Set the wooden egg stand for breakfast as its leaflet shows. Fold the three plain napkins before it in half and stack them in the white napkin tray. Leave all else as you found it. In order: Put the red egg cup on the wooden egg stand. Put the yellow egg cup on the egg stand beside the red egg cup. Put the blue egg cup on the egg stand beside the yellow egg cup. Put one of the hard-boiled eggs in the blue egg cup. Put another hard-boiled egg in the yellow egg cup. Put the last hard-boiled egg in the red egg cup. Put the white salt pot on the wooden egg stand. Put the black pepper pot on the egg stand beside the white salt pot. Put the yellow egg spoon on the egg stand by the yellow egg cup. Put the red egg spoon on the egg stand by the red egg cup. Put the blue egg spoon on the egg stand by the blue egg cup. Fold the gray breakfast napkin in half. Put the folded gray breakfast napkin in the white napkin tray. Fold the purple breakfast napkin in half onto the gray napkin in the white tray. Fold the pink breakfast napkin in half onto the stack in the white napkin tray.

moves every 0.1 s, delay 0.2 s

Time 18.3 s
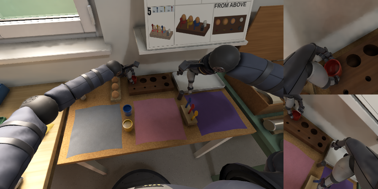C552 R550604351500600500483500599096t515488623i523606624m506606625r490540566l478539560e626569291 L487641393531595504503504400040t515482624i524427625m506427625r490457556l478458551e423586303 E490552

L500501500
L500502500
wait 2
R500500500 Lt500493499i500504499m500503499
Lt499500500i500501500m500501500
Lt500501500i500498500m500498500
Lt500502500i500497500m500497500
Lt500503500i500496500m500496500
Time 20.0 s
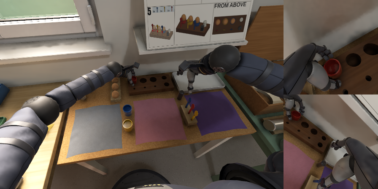C552 R550604351500600500483500599096t515488623i523606624m506606625r490540566l478539560e626569290 L487642393531595505503504400064t515493624i524414625m506414625r490459561l479461558e424587303 E490552

Lr500500502l500500501
hold
Lr500500502
hold
R499500499t500508501i500489501m500492500
R498500499500500501500t500512501i500485501m500488500 L500499500r500501501
R496501497500499502500t500512501i501487500m500488500 L500497499
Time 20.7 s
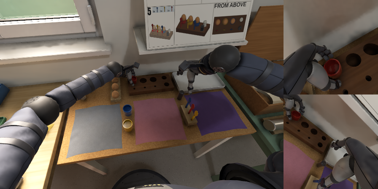C552 R550604351500600500483500599096t515490624i523602625m506604625r490540566l478539560e626569291 L487642393531595505503504400064t515493624i524414625m506414625r490459565l479461560e424587303 E490552

R493503495499499503500t500511500i501496500m500488500 L500494499e497494502
R487505492499498505500t500506500i500496500m500495500 L499492499
R480506489499497507500t500505500m500495500 L498489498
R476508486498496509500t500507500i500495500m500497500r500500499l501500499 L496487495
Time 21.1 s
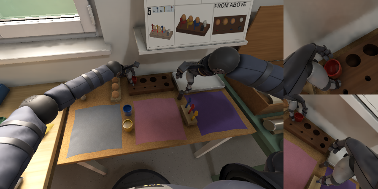C552 R546605349495600499481500598070t515504624i524590625m506589625r490540566l478539560e626570290 L487640393531595505503504400064t515493624i524414625m506414625r491460566l479461560e423585303 E490552

R473510484498495510500t500501500i500499500m500498500 L494484492
R471510483498495511500 L491483488500499500500
R470510482498495511500t500498500 L488484485500498500500
R470511482498495511500 L485486484500496499500
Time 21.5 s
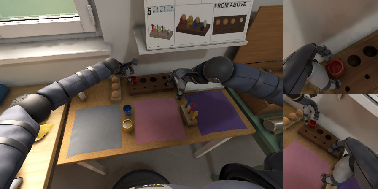C552 R534609342480598495474500597064t515507624i524586625m506587625r490540566l479539559e624573291 L485633389531595505504504400064t515493624i524414625m506414625r491460566l479461560e416583302 E490552

R470511482497495512500 L482489483501493498500
R470511482497495512500 L481493483502490498500
R470511482498495512500 L480495484502488498500
R469511482498495511500 L480497485501487497500e481503487
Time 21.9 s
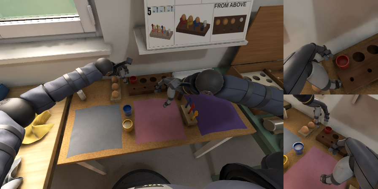C552 R520614334464593489467498594065t515507624i524587625m506587625r490540566l479539559e622580291 L477628382532594510515506401064t515493624i524414625m506414625r491460566l479461560e406584297 E490552

R469512482498495511500 L479497485502486497500
R471513484498496510500 L479498485502485497500
R473512486498497509500 L479498485502485497500
R476512488499497507500 L478497485503484497500
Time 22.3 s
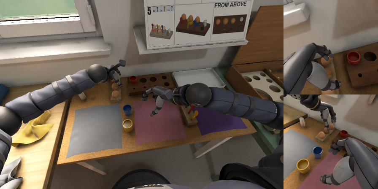C552 R506619326451585484461495592065t515507624i524587625m506587625r490540566l479539559e617589291 L468626376533592521536508407064t515493624i524414625m506414625r491460566l479461560e398586290 E490552

R479513491500498505500 L478498485503484497500
R481514493500499503500 L479498485502485496500
R483514494 L480498485502485496500e490503488
R484514495 L481498486502486497500
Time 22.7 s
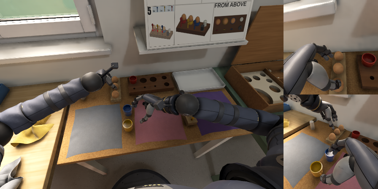C552 R495624321444581481458493591065t515507624i524587625m506587625r490540566l479539559e611598291 L458625370532589532558509419064t515493624i524414625m506414625r491460566l479461560e393590284 E490552

R485514496 L483499488502488498500
R487513497 L486499491501490499500
R488511496 L490499493501492499500
R490509497 L493499495501495499500
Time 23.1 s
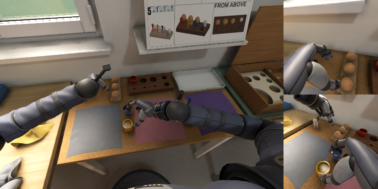C552 R489631320444581481458493591065t515507624i524587625m506587625r490540566l479539559e605605291 L450624365528587541572509431064t515493624i524414625m506414625r491460566l479461560e390591280 E490552

R493506498 L496500497500497499500
R495504499
L500500500
R499501500
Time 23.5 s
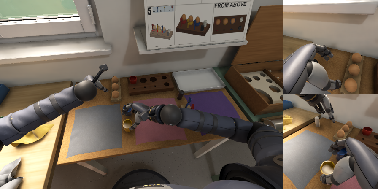C552 R485634319444581481458493591065t515507624i524587625m506587625r490540566l479539559e602608291 L448624363527586543576508436064t515493624i524414625m506414625r491460566l479461560e390592278 E490552

hold
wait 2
R500501499
R500502499
R500504500
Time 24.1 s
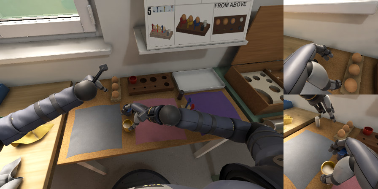C552 R485634319444581481458493591065t515507624i524587625m506587625r490540566l479539559e601609291 L448624363527586543576508436064t515493624i524414625m506414625r491460566l479461560e390592278 E490552

R500506500
R500509500
R500511500
R500512499
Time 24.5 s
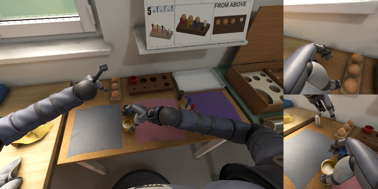C552 R485637319444581481458493591065t515507624i524587625m506587625r490540566l479539559e601609290 L448624363527586543576508436064t515493624i524414625m506414625r491460566l479461560e390592278 E490552

R501512499
R500509500
R500507500
R500505500
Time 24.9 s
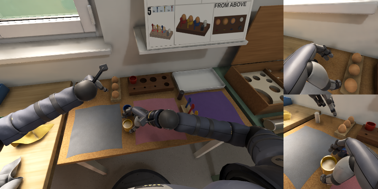C552 R485642318444581481458493591065t515507624i524587625m506587625r490540566l479539559e601611288 L448624363527586543576508436064t515493624i524414625m506414625r491460566l479461560e390592278 E490552

hold
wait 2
Rt500505500i500495500m500495500
hold
Rt500505500i500495500m500495500
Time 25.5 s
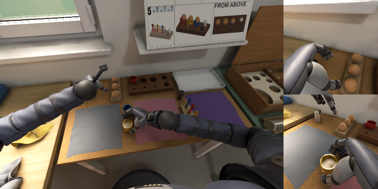C552 R485643318444581481458493591065t515507624i524587625m506587625r490540566l479539559e601611288 L448624363527586543576508436064t515493624i524414625m506414625r491460566l479461560e390592278 E490552

Rt500504500i500495500m500495500
Rt500504500i500495500m500495500
Rt500504500i500495500m500495500
Rt500504500i500495500m500495500
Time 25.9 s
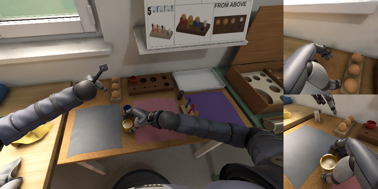C552 R485643318444581481458493591052t515513624i524580625m506580625r490540566l479539559e601611288 L448624363527586543576508436064t515493624i524414625m506414625r491460566l479461560e390592278 E490552

Rt500504500i500495500m500495500
Rt500504500i500495500m500495500
Rt500501500i500499500m500499500
Rt500507499i500498499m500498499
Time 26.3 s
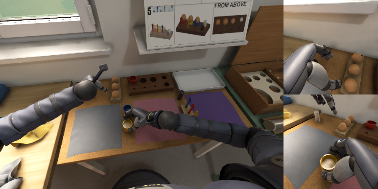C552 R485643318444581481458493591043t515516625i524574626m506574626r490540566l479539559e601611288 L448624363527586543576508436064t515493624i524414625m506414625r491460566l479461560e390592278 E490552

Rt501513498i499495499m500495498r500500497l500500497
Rt501515498i499493499m500493498
Rr500500497
Rt501515497i499491498m500492498r500500497l501501498
Rl501501498
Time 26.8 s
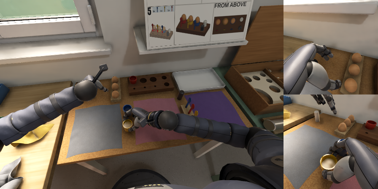C552 R485643318444581481458493591041t515518624i523574625m506574625r490540562l479540556e601611288 L448624363527586543576508436064t515493624i524414625m506414625r491460566l479461560e390592278 E490552

Rr500500497l501501498
Ri500492499r500501497l500500498
hold
Ri499493499r500501498l500500498
R500499500
R501497500
R502494501r500501499l500501499
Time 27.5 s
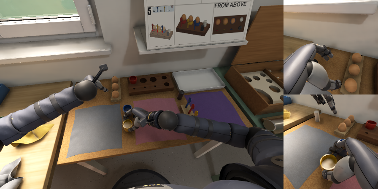C552 R485643318444581481458493591040t515518624i524573625m506573625r490541558l479541553e601611288 L448624363527586543576508436064t515493624i524414625m506414625r491460566l479461560e390592278 E490552

R503492502
R505489503
R508486506500501500500r499501499
R511485510
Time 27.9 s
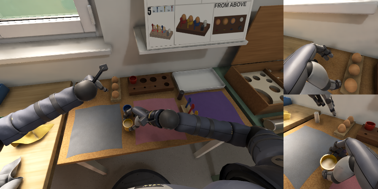C552 R486640319444581481458493591040t515518624i523573625m506573625r490542557l478541552e603609289 L448624363527586543576508436064t515493624i524414625m506414625r491460566l479461560e390592278 E490552

R514486515500502500500
R517486520500503500500
R518487523500504500500
R517489526500505500500
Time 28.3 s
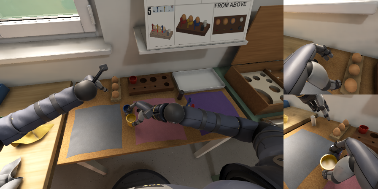C552 R491634324444581482461493592040t515518624i523573625m506573625r490542556l478542551e607603291 L448624363527586543576508436064t515493624i524414625m506414625r491460566l479461560e390592278 E490552

R515492528500506500500
R513495531500508500500
R511497534500509500500
R509498537500510500500
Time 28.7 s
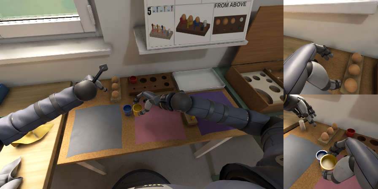C552 R499630336443581487469493595040t515518624i523573625m506573625r490542556l478542551e610598292 L448624363527586543576508436064t515493624i524414625m506414625r491460566l479461560e390592278 E490552

R508499537500511500500
R508499537500512499500
R508499537500511499500
R507499537501511500500
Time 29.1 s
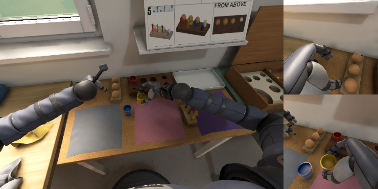C552 R503629353441581496484493598040t515518624i523573625m506573625r490542556l478542551e607599296 L448624363527586543576508436064t515493624i524414625m506414625r491460566l479461560e390592278 E490552

R507500536501511500500
R506500535500510499500
R504500533500508499500
R502501531501506500500
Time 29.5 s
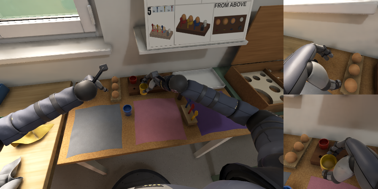C552 R506629370442581506500493600040t515518624i523573625m506573625r490542556l478542551e601600300 L448624363527586543576508436064t515493624i524414625m506414625r491460566l479461560e390592278 E490552

R500502529501504500500
R498502527
R497504524500501500500
R497504521500501500500
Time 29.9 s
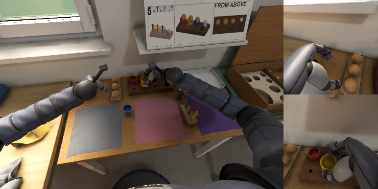C552 R507630384443581510508493599040t515518624i523573625m506573625r490542556l478542551e595600305 L448624363527586543576508436064t515493624i524414625m506414625r491460566l479461560e390592278 E490552

R497503517
R498503513
R498503509
R499502506
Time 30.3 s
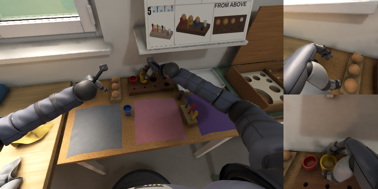C552 R505632392443581510509493599040t515518624i523573625m506573625r490542556l478542551e590599309 L448624363527586543576508436064t515493624i524414625m506414625r491460566l479461560e390592278 E490552

R500502503
R500501501
hold
hold
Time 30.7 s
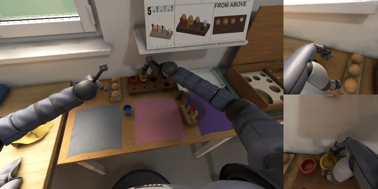C552 R505633395443581511509493599040t515518624i523573625m506573625r490542556l478542551e589599309 L448624363527586543576508436064t515493624i524414625m506414625r491460566l479461560e390592278 E490552

R500500500
hold
R500501500
R500503500501500500500
R500504500
R500505500
R500506500
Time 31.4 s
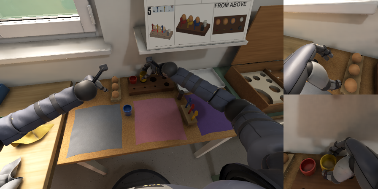C552 R505634395443581511509492599040t515518624i523573625m506573625r490542556l478542551e589600309 L448624363527586543576508436064t515493624i524414625m506414625r491460566l479461560e390592278 E490552

R500507500
R500507500
R500507500
R500506500
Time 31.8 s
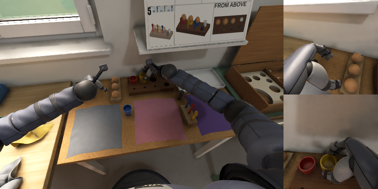C552 R505637395443581511509492599040t515518624i523573625m506573625r490542556l478542551e588601309 L448624363527586543576508436064t515493624i524414625m506414625r491460566l479461560e390592278 E490552

R500506500
R500506500
R500505500
hold
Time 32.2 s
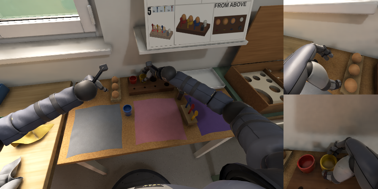C552 R505640395443581511509492599040t515518624i523573625m506573625r490542556l478542551e587602308 L448624363527586543576508436064t515493624i524414625m506414625r491460566l479461560e390592278 E490552

R500501500
hold
hold
Rt500511498i500494499m500495499
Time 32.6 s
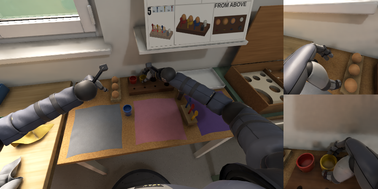C552 R505641395443581511509492599040t515518624i523573625m506573625r490542556l478542551e587602308 L448624363527586543576508436064t515493624i524414625m506414625r491460566l479461560e390592278 E490552

Rt500504500i500498500m500498500
Rt500499500i500501500m500501500
Rt500498500i500502500m500502500
Rt500497500i500503500m500503500
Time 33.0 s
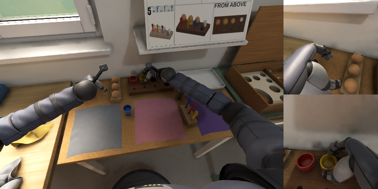C552 R505641395443581511509492599044t515516624i524575626m506575625r490542556l478542551e587602308 L448624363527586543576508436064t515493624i524414625m506414625r491460566l479461560e390592278 E490552

Rt500496500i500504500m500504500
Rt500490500i500512500m500512500r500500503l500499502
Rt500492500r500499504l501498505
Rr500498507l500499504
hold
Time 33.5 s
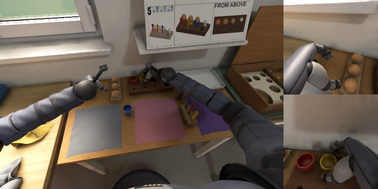C552 R505641395443581511509492599063t515508624i524585626m506585626r490542559l478540554e587602308 L448624363527586543576508436064t515493624i524414625m506414625r491460566l479461560e390592278 E490552

Rr500501503l500500502
Rr500500502
Rr500500502
Rl501500502
hold
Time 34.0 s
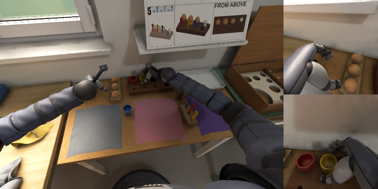C552 R505641395443581511509492599066t515506624i524587626m506587625r490541565l478540558e587602308 L448624363527586543576508436064t515493624i524414625m506414625r491460566l479461560e390592278 E490552

Rr500500501
R500499500l500499501
R500498499
R500496499
R501494500
R501491499
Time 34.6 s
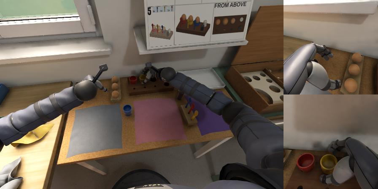C552 R505640395443581511509492599066t515506624i524587626m506587625r490541566l478539560e588602308 L448624363527586543576508436064t515493624i524414625m506414625r491460566l479461560e390592278 E490552

R500488497
R499487494
R499487490
R497489483500499500500
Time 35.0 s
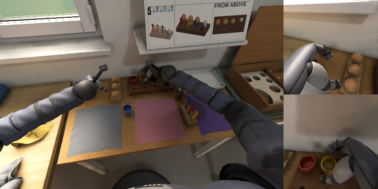C552 R505636394443581512509492599066t515506624i524587626m506587625r490541566l478539560e589601308 L448624363527586543576508436064t515493624i524414625m506414625r491460566l479461560e390592278 E490552

R496491477
R493494472500498500500
R490495469500496500500
R488498467499495500500
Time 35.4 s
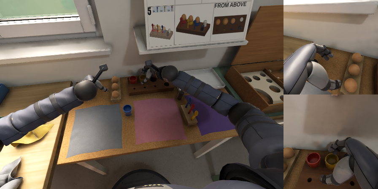C552 R503631384443581511507492599066t515506624i524587626m506587625r490541566l478539560e593601306 L448624363527586543576508436064t515493624i524414625m506414625r491460566l479461560e390592278 E490552

R486499465500494500500
R485500464500493501500
R484500465499493501500
R484500465499494500500
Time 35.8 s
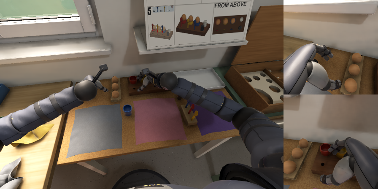C552 R497631369442581506499492600066t515506624i524587626m506587625r490541566l478539560e596603302 L448624363527586543576508436064t515493624i524414625m506414625r491460566l479461560e390592278 E490552

R484500465500494500500
R484501466500493500500
R485503468499494500500
R487505472499495501500e496510492
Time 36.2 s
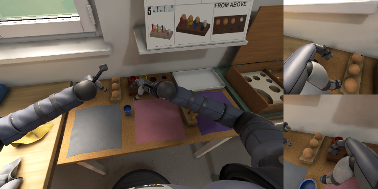C552 R490631353441581500489492599066t515506624i524587626m506587625r490541566l478539560e595606299 L448624363527586543576508436064t515493624i524414625m506414625r491460566l479461560e390592278 E490552

R489507476500496501500
R492509482500497500500
R494513487
R495514491e494514487
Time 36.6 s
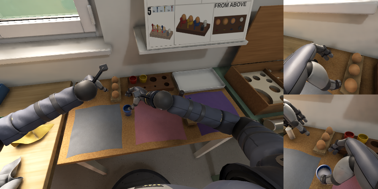C552 R485634343441581496483493598066t515506624i524587626m506587625r490541566l478539560e594610296 L448624363527586543576508436064t515493624i524414625m506414625r491460566l479461560e390592278 E490552

R497513495e486528471
R498512498e480535461
R500512499e478531462
R501510499e483521471
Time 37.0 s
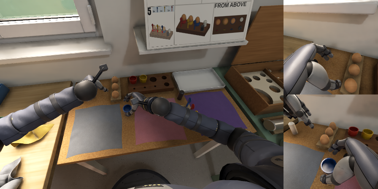C552 R483640340441581495483493598066t515506624i524587626m506587625r490541566l478539560e588621285 L448624363527586543576508436064t515493624i524414625m506414625r491460566l479461560e390592278 E490552

R501507500e488513481
R500504500e492507489
R500502500e496503494
hold
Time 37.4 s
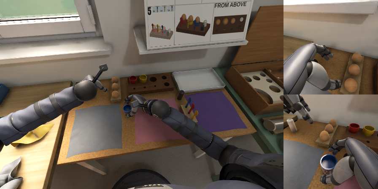C552 R483643340441581495483493598066t515506624i524587626m506587625r490541566l478539560e582627276 L448624363527586543576508436064t515493624i524414625m506414625r491460566l479461560e390592278 E490552

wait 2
Rt500505500i500496500m500495500
hold
Rt500505500i500496500m500495500
Rt500505500i500495500m500495500
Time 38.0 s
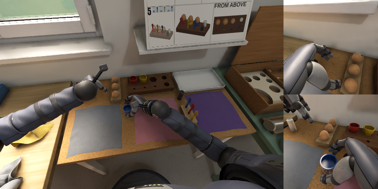C552 R483643340441581496483493598062t515508624i524585626m506585626r490541566l478539560e582628275 L448624363527586543576508436064t515493624i524414625m506414625r491460566l479461560e390592278 E490552

Ri500495500m500495500
Rt500504500i500495500m500495500
Rt500504500i500495500m500495500
Rt500504500i500495500m500495500
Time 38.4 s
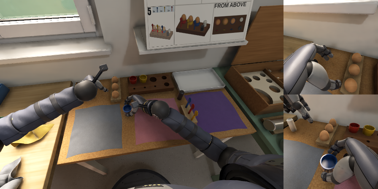C552 R483643340441581496483493598050t515514624i524580626m506579626r490541566l478539560e582628275 L448624363527586543576508436064t515493624i524414625m506414625r491460566l479461560e390592278 E490552

Rt500504500i500495500m500494500
Rt499500500i500494500m500499500
Rt500503500i500498500m500498499
Rt500509499i499497499m500496498r500500498l501500498
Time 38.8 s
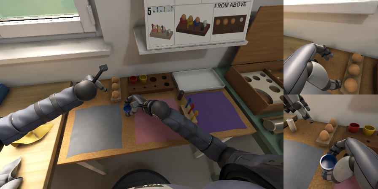C552 R483643340441581496483493598043t515516625i524574626m506574626r490541566l478539560e582628275 L448624363527586543576508436064t515493624i524414625m506414625r491460566l479461560e390592278 E490552

Rt501515498i499495499m500494498r500500497
Rt501516497m500494498l501501497
Rt501516497i499493498m500492498r500500497
Ri499492498r500500497l501501498
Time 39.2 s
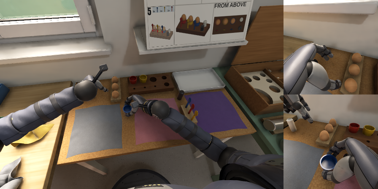C552 R483643340441581496483493598041t515517624i524574626m506573625r490541564l479539558e582628275 L448624363527586543576508436064t515493624i524414625m506414625r491460566l479461560e390592278 E490552

Rl500500498
Rr500500497l500500498
hold
Rr500501497l500501498
R500499500
R500497500
